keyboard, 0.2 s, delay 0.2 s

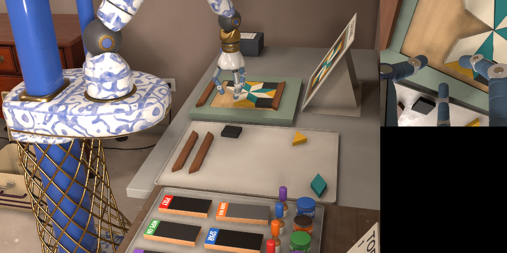R 98 723 1617, 1 100 0, 96 -1 -27, 53, tips 0 -35 147, 29 17 147, -29 17 147. Base. Camera 1594, -3 46 88, 100 7 0

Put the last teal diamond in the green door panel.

> d18 s48 q1 z3
